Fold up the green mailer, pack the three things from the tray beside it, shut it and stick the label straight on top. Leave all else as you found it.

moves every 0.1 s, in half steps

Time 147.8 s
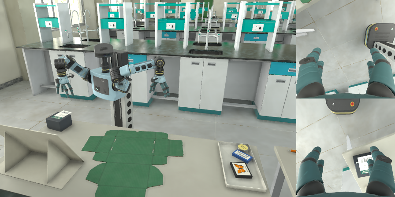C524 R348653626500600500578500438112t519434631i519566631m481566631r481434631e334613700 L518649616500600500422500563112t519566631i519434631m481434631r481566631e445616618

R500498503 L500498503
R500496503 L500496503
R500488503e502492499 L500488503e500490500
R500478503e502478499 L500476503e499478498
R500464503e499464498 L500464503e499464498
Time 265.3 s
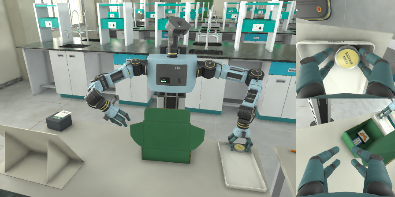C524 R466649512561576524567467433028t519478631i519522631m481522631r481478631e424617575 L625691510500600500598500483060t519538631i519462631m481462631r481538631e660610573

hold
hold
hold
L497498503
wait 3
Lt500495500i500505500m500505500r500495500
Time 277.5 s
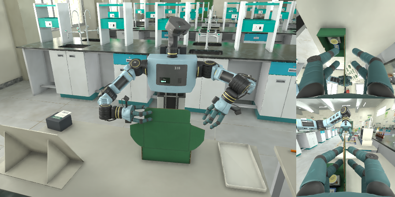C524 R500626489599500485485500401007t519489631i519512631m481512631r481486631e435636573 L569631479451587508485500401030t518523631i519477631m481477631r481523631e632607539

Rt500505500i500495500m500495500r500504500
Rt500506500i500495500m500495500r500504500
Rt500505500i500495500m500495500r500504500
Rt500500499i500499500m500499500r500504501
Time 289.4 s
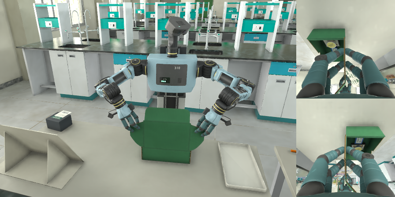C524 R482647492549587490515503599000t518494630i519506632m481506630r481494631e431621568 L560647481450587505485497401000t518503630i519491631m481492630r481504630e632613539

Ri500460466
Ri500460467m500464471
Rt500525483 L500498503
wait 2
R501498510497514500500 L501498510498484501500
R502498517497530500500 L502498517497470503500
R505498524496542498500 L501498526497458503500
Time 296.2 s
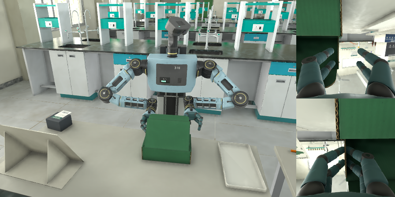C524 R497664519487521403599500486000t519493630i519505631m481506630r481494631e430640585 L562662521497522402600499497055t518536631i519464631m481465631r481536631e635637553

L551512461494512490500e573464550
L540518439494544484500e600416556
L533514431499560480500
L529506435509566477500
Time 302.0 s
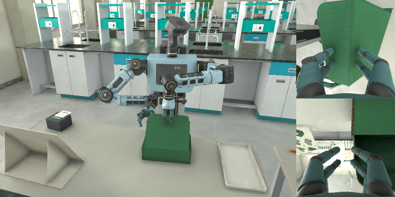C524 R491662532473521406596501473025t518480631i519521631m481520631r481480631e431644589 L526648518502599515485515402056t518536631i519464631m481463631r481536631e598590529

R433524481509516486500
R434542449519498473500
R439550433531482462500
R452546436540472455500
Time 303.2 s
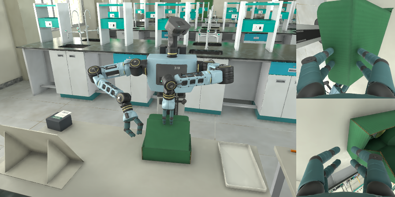C524 R481674523536576447588452492025t518480631i519521631m481520631r481480631e411612607 L525648518502599515485515402056t518536631i519464631m481463632r481536631e598590530

R524490506547466454500
R531494502547466454500
R541502496547466454500
R547506493543468458500
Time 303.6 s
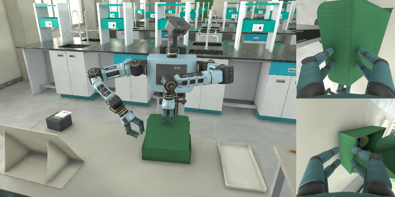C524 R486674524564574478574433491025t518480631i519521631m481520631r481480631e412613601 L525648518502599515485515402056t518536631i519464631m481463632r481536631e598590529

R539504496529478469500 Lm500501499
hold
R510498502
hold
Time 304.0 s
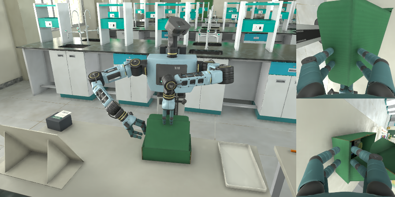C524 R490674523572568489567427490025t518480631i519521631m481520631r481480631e415618595 L525648518502599515485515402056t518536631i519464631m481464631r481536631e598590530

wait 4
R503498500 Li500500499
hold
hold
hold
R504508505 L502500506i500500501m500499501
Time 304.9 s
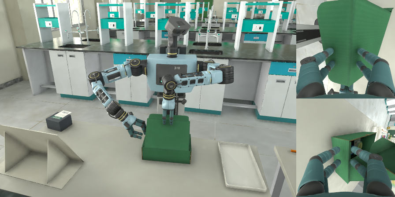C524 R490674523572568489567427490025t518480631i519521631m481520631r481480631e415618595 L525648518502599515485515402056t518536631i519464630m481464631r481536631e598590530

R507518508 L502502509497502500500
R507522508 L504506510489502502500
R504520505 L504510510476500503500
L502514509467500505500
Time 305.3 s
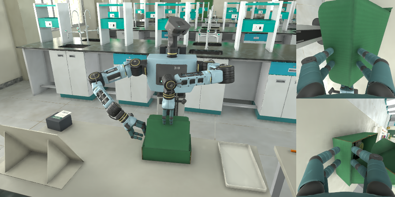C524 R490677524573568489567427490026t518480631i519522631m481521631r481480631e415619595 L526649519501600509485509402056t518536631i519464631m481464631r481536631e600589530

Ri500498500 L502516509464500505500
L502518506463500506500e512480505
Ri500495499 L503520503463500506500
Rm500497501 L503524500463500506500
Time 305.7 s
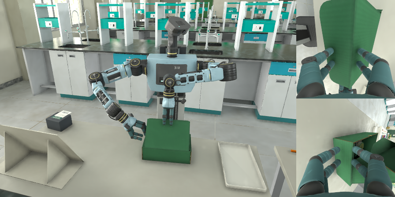C524 R490677524573568488567426490028t518480631i519524632m481522631r481480631e415619595 L525651520498599488485487402056t518536631i519464631m481463631r481536631e602586530

Ri500494499 L502528496466500506500
Ri500493499m500496501 L501530489470500505500i500501499
L500530484477500504500
Ri500492499m500495500 L499528480m500502499
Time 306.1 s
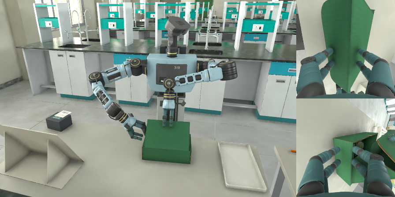C524 R490677524573567488567426490027t518480631i519523632m481522632r481480631e415619595 L525656518496595470486470406057t518536631i519463631m481463631r481536631e602585531

Ri500492498 L499528477497500500500
Ri500491498m500495499 L500528479i500502500
Rm500495499 L501530486500500500500
Ri500491498m500494499 L502532496496500501500m500503500
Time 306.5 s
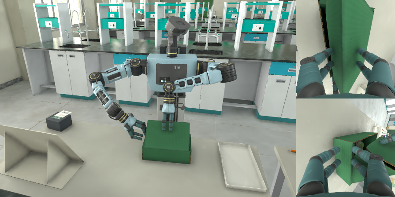C524 R490677524573567488567426490027t518480631i519522632m481521632r481480631e415619595 L525661515496595469486469406057t518536631i519463630m481463630r481536631e601588530

L502534506491500502500
Ri500490498 L503534513486500502500i500503501
R503510503m500494499 L504532517484500503500e489502499
Ri500490498 L505522514489500502500m500504501r500499500
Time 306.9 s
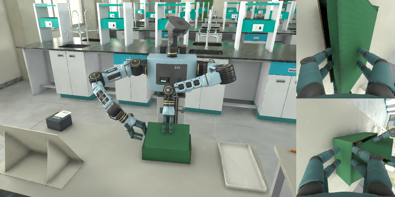C524 R490677524573567488567426490026t518480631i519521631m481521631r481480631e415619595 L525666516494592462486462409059t518537631i519462631m481462631r481538631e600589530

Li500503500m500503500r500498500
L501506504t500494500i500508500m500508500r500492500
Ri500490497 Lt500492499i500509499m500509499r500489499
Ri500489497m500493499
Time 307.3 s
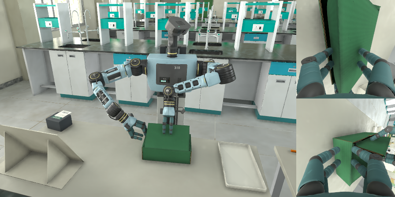C524 R490677524573567488567426490026t518480631i519521631m481521631r481480631e415619595 L525667517494591459486459410058t518537631i519464632m481464631r481538631e599589530

L501502502
Rm500493498
Lt500495500
Ri500489497 L503502503t500496500i500504500m500504500r500494500
L504506510510500499500t500499500i500501500m500501500r500498500
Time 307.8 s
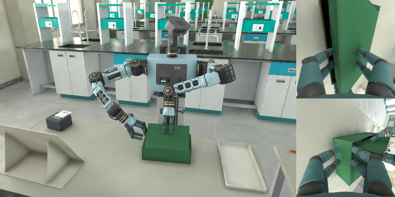C524 R490677524573567488567426490025t518480631i519521631m481520631r481480631e415619595 L525667517494591459486459410054t518536631i519465631m481465631r481536631e599589530

Ri500489497m500493499 L504510517519500497500t500501500i500499500m500499500r500501500
Ri500488497 L504512517530500495500t500503500i500497500m500497500r500503500
L505510514540500494500t500503500i500496500m500496500r500503500
L504512510547500493500
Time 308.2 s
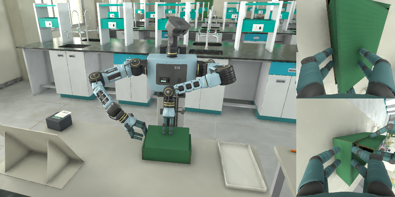C524 R490677524573567488567426490025t518480631i519521631m481520631r481480631e415619595 L526669520496596472485472405061t518540631i519463631m481463631r481541631e600591529

L502516509547500493500
L502524506541500496500
L501530504531500496500
Ri500488497 L501524504520500499500
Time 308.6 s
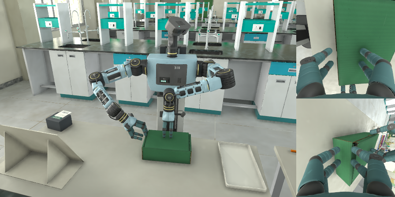C524 R491677524573567488567426490025t518480631i519521631m481520631r481480631e415619595 L526672521499600496485495401065t518541631i519461631m481461631r481542631e600596529

Lr500498500
Ri500487497
Rm500493499 L501508502r500497500
Lt500498500r500496500
hold
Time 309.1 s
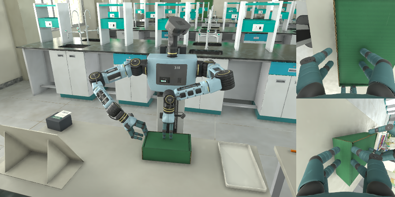C524 R491677524573567488567426490025t518480631i519520631m481520631r481480631e415619595 L526673521500600498485498401065t518542630i519461631m481461631r481543630e600597529

R503498503t500488500i500501498m500507500r500488500 L501494502504500499500t500498500r500495500
R503476503t500484501i500507499m500513500r500484500 L501472502
R484478509496496514500i500510499m500516500 L504456489r500495501
R453504522487490530500t500493500i500512500m500513500 L511450467i500499500m500499500r500499501e508474503
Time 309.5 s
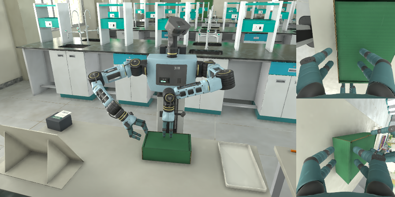C524 R489675524570570489570429491046t518465632i519527630m481532631r481466631e415618595 L526669520500600500485500401063t518540630i519461631m481460631r481538631e600596529

R422538536477484547500i500511501m500507500 L516458446t500500501r500501501
R402558540472480556500 L520464432r500502500
R391560536470480560500 L521468426
R386554533469480562500 L521470426
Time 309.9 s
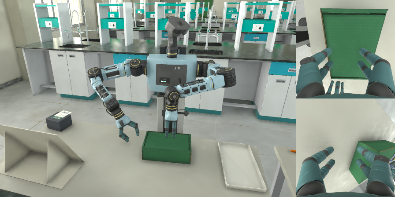C524 R472684530547587482588454509055t518464631i519535631m481536631r481464631e412613603 L529663509500600501485501401064t518540631i519460631m481460631r481540631e601593529

R380544530469480562500 L522470428
R377534530470478563500 L522468428
R375522527469478564500 L522468428
R371516525469480564500 L521468426e484492500
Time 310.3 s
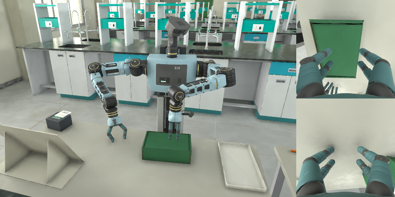C524 R450690535516594470596492526054t518466631i519536631m481536631r481464631e411608613 L532657496500600501485501401064t518540631i519460631m481460631r481540631e601593529

R371506522469480564500t500497500 L517474440
R371496522469480564500 L511484464
R369490524469480564500t500499500
R365486522468480567500i500493501e507468557
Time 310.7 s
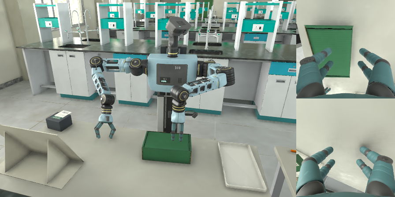C524 R429687538488588453589531535060t518463631i519540630m481536631r481464631e411600623 L535655490500600501485500401064t518540631i519460631m481460631r481540631e599592529

R368478522467480569500i500493501
R375464521466480567500i500495501
R388448526466480567500
R396434533466480567500i500501500
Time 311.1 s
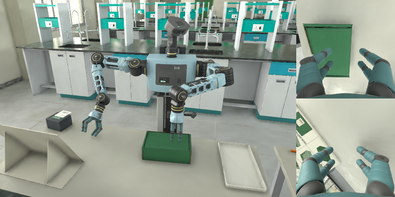C524 R407681542464568436565567535054t518463631i519533631m481536631r481464631e414595633 L533655489500600500485500401064t518540631i519460631m481460631r481540631e599592529

R402426540466480567500e527484567
R407424549467480566500
R412424561467480563500i500502500
R420426575471480558500
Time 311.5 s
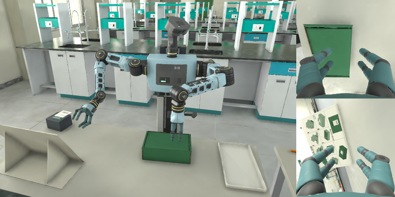C524 R390668550452538421531592526056t518463631i519535631m481536631r481464631e419592645 L534655490500600500485500401064t518540631i519460631m481460631r481540631e599592529

R427434590475480551500
R433448603482484540500
R437464613490486528500
R439480619495488515500
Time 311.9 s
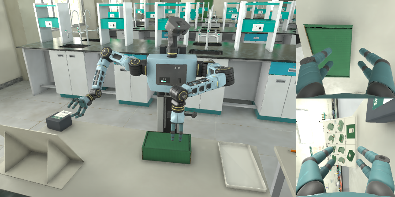C524 R379659567454520414508598518057t518463631i519536631m481536631r481464631e427590657 L534655490500600500485500401064t518540631i519460631m481460631r481540631e599592529

R442494622502490506500
R443504624506492498500
R445508625509496492500
R447510625511496491500e497478487
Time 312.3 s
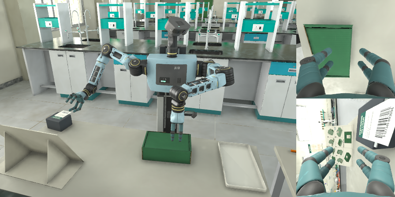C524 R369660588458523412508597522057t518463631i519536631m481536631r481464631e429583657 L534655490500600500485500401064t518540631i519460631m481460631r481540631e599592529

R450508626511496491500e494488487
R450506626511496491500e490498485
R459502605509498492500
R476500564
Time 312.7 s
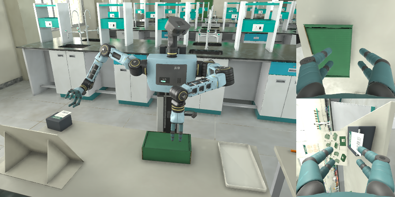C524 R361661608462530413512595528057t518463631i519536631m481536631r481464631e427582654 L534655490500600500485500401064t518540631i519460631m481460631r481540631e599592529

hold
hold
R501498502
hold
R501502502t500505500i500495500m500495500r500505500
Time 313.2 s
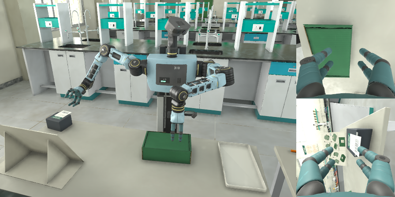C524 R360661609461531413513595528056t518463631i519536631m481536631r481464631e427582654 L534655490500600500485500401064t518540631i519460631m481460631r481540631e599592529

R500512500
R499522498t500505500i500495500m500495500r500505500
R499530498t500505500i500495500m500495500r500505500
R500534497500498500500t500505500i500495500m500495500r500505500
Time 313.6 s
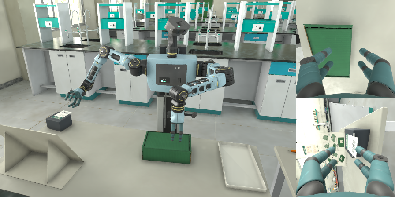C524 R360665609461531413513595528045t518470631i519530631m481530631r481469631e426585653 L534655490500600500485500401064t518540631i519460631m481460631r481540631e599592529

R500536497t500505500i500495500m500495500r500505500
R499536496t500505500i500495500m500494500r500505500
R498534491t500505500i500494500m500494500r500506500
R495532488t500505500i500494500m500494500r500506500
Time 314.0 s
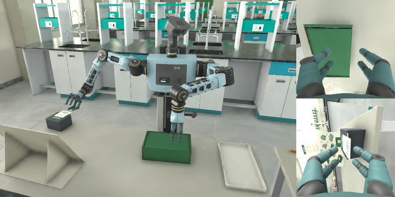C524 R359671608462531413512595528033t518476631i519525631m481524631r481475631e423590651 L534655490500600500485500401064t518540631i519460631m481460631r481540631e599592529

R495530486t500505500i500494500m500494500r500506500
R496528483t500505500i500494500m500494500r500506500
R493520480t500505500i500494500m500494500r500506500
R492512475t500505500i500494500m500494500r500506500e492516491
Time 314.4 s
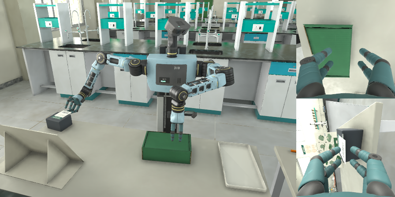C524 R358676604462531413512595528020t518482631i519518631m481518631r481482631e421594649 L534655490500600500485500401064t518540631i519460631m481460631r481540631e599592529

R492504475t500505500i500494500m500494500r500506500e496510495
R493500477t500505500i500494500m500494500r500506500
R494498484t500505500i500494500m500494500r500506500
R496498490t500505500i500494500m500494500r500506500
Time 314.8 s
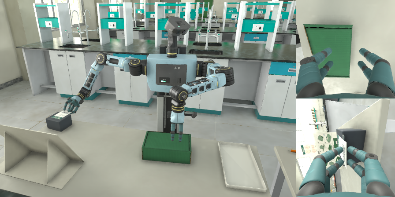C524 R356676601462531413513595528008t518488631i519512631m481511631r481488631e420595648 L534655490500600500485500401064t518540631i519460631m481460631r481540631e599592529

R499498496t500505500i500494500m500494500r500506500
Rt500505500i500494500m500494500r500506500
Rt500505500i500495500r500505500
Rt500501500i500498499m500498499r500502499
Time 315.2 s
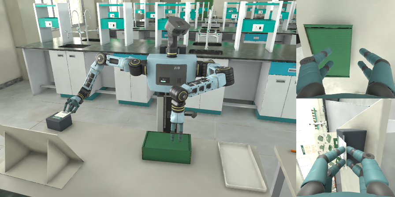C524 R356676600462531413513595528000t518492631i519507632m481507632r481493632e420596648 L534655490500600500485500401064t518540631i519460631m481460631r481540631e599592529

Rt500505497i500491495m500490495r500510495
Rt500510494i500482490m500482490r500518490
Rt500514492i500478487m500477486r500523486
Rm500479487r500522487
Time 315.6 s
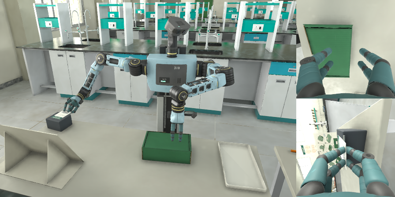C524 R356676600462531413513595528000t518494630i519505631m481505631r481494631e420596648 L534655490500600500485500401064t518540631i519460631m481460631r481540631e599592529

Rt500512494i500480488
Rm500479488
R503496503r500521488 Lt500489500i500512500m500512500r500488500
R504488505
R506476510 Lt500488500i500512500m500512500r500488500
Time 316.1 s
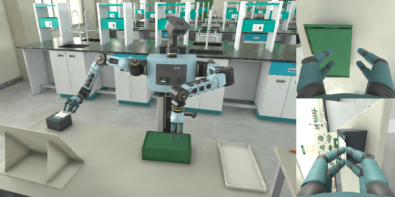C524 R356676600462531413513595528000t518494630i519505630m481505631r481494631e420595648 L534655490500600500485500401050t518533631i519467631m481467631r481534631e599592529

R509458516 Lt500488500i500512500m500512500r500488500
R512434526 Lt500487500i500513500m500512500r500488500
R516408534 Lt500488500i500513500m500512500r500488500
R526412509498500501500 Lt500495498i500507498m500506498r500494498
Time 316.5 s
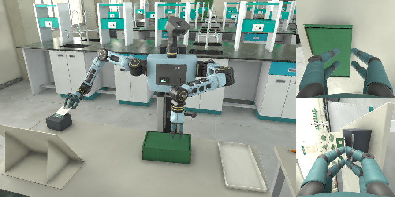C524 R358667604462531413513595529000t518494630i519505630m481505631r481494631e424587651 L534655490500600500485500401023t518519632i519480631m481479631r481521631e599592529

R542438460494500502500e535450525 Lt500487495i500520493m500520493r500480493
R557468413493502504500e527478525 Lt500496498i500506498m500505498r500495498
R566484390490502504500 Lt500490497i500515495m500514495r500485495
R568488383490502504500 Lt500505503i500494503m500494503r500506503
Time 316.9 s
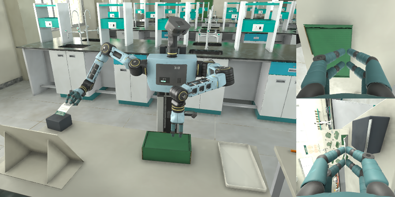C524 R365659593460528413512596526000t518494630i519505630m481505631r481494631e429581656 L534655490500600500485500401002t518510628i519492628m481491628r481509628e599592529

R570488383490502504500 Li500493503
R572488384493502504500
R575488385493502504500e499542514 Lm500496502
R576488386494500502500e494548511
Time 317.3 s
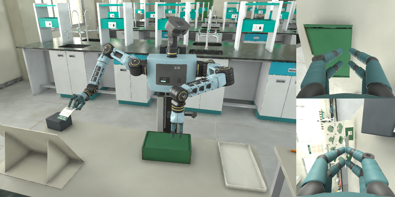C524 R377657573457523412510597521000t518494630i519505630m481505631r481494631e430585659 L534655490500600500485500401013t518515631i519486631m481486630r481514630e599592529

R577488388e485548498
R579488389
R583492391500496500500
R587492393503494500500
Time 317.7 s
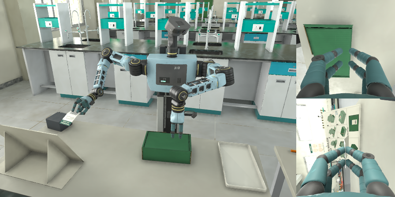C524 R389655553458521412509598519000t518494630i519505630m481505631r481494631e426592657 L534655490500600500485500401014t518515631i519486631m481485631r481515631e599592529

R588494397503494500500
R591494400504494499500
R593494403506492498500
R599496406509492498500
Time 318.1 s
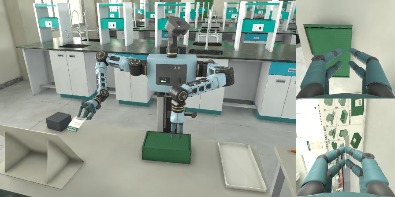C524 R404654535461523411509597521000t518494630i519505630m481505631r481494631e418595645 L534655490500600500485500401014t518515631i519486631m481485631r481515631e599592529

R603496411510490496500
R608496417510490496500
R613496423510490496500
R617498430510490496500
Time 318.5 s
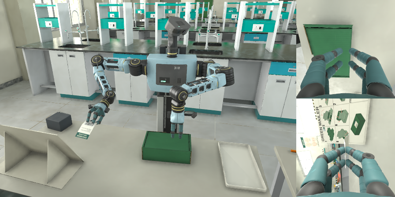C524 R421654520466529410510596527000t518494630i519505630m481505631r481494631e412600630 L534655490500600500485500401014t518515631i519486631m481485631r481515631e599592529

R621498437510490496500
R624498445510488496500
R628496455510488496500
R631496465510490496500e509536391
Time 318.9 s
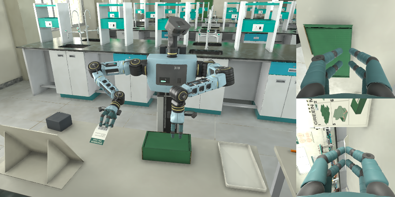C524 R442654510473535411510594534000t518494630i519505630m481505631r481494631e411607613 L534655489500600500485500401014t518515631i519486631m481485631r481515631e599592529

R636496477510490496500e519532385
R637498487509490498500
R638498497509490498500
R636498504509492498500i500481489r500522487
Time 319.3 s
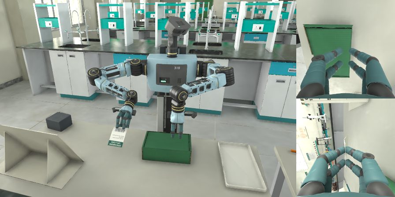C524 R465654506478541411510591540000t518494630i519505630m481505631r481494631e414613594 L534655489500600500485500401014t518515631i519486631m481485631r481515631e599592529

R637498511509492498500
R638500515507492499500
R637500521507494499500
R636500525506494498500
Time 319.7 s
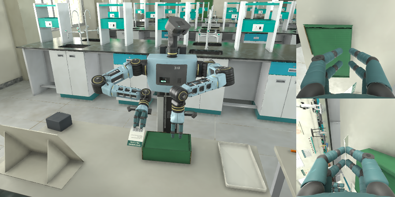C524 R488654508482545413509589544000t518494630i519505630m481505631r481494631e425620576 L534655490500600500485500401014t518515631i519486631m481485631r481515631e599592529

R636500528506494498500e601534406
R635502531506492498500
R634502532507492499500
R610502529
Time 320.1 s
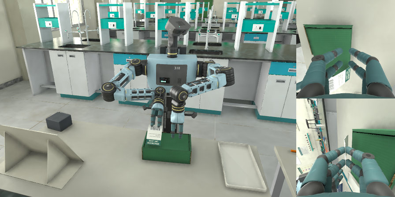C524 R511655512486549414508587548000t518494630i519505630m481505631r481494631e443626560 L534655489500600500485500401014t518515631i519486631m481485631r481515631e599592529

R568500520
hold
hold
hold
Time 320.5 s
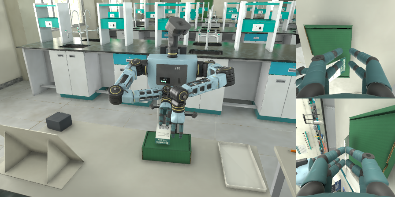C524 R519655514487550414507587549000t518494630i519505630m481505631r481494631e451628557 L534655490500600500485500401014t518515631i519486631m481485631r481515631e599592529

hold
R501498502
hold
R503506503
R502520506
